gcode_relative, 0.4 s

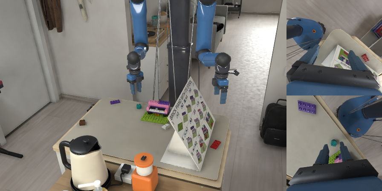R 338 -147 118, 0 0 -100, -88 48 0, 37. L 323 358 151, 0 0 -100, 89 46 0, 94. Base. Camera 1712 520 938, -79 -36 -49, -38 92 -6

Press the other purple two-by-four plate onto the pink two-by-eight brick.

T1 G91 G1 X1.3 Y-39.9 Z-16.6 A0.0 B0.1 C-28.4 S45.7
